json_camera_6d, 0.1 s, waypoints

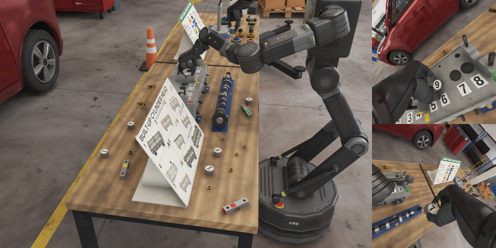R 226 -463 1654, 1 84 55, -48 -48 74, 16, tips 16 25 125, 16 66 125, 7 45 63, -10 43 56, -22 42 51. L 5 -254 1712, 1 84 55, 98 9 -16, 23, tips 15 -20 124, 15 -71 126, 6 -45 63, -10 -42 56, -22 -42 51. Base. Camera 860, -1 -84 -55
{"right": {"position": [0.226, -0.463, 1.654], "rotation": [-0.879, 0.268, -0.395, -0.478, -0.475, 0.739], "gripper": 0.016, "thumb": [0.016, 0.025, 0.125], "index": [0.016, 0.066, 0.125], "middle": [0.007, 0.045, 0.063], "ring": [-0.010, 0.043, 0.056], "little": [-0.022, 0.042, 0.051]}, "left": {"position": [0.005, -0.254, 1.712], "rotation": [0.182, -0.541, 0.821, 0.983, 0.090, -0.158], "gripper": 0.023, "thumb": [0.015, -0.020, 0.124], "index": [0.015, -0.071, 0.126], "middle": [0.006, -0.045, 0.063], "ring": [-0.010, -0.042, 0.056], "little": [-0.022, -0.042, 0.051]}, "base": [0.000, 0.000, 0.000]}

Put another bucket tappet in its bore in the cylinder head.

{"right": {"position": [0.225, -0.463, 1.654], "rotation": [-0.882, 0.270, -0.386, -0.471, -0.475, 0.744], "gripper": 0.002, "thumb": [0.017, 0.043, 0.119], "index": [0.017, 0.049, 0.120], "middle": [0.007, 0.045, 0.062], "ring": [-0.010, 0.043, 0.056], "little": [-0.021, 0.041, 0.051]}, "left": {"position": [0.005, -0.273, 1.696], "rotation": [0.183, -0.541, 0.821, 0.983, 0.093, -0.158], "gripper": 0.041, "thumb": [0.015, -0.007, 0.124], "index": [0.015, -0.086, 0.126], "middle": [0.006, -0.043, 0.070], "ring": [-0.010, -0.040, 0.062], "little": [-0.021, -0.040, 0.056]}, "base": [0.000, 0.000, 0.000]}
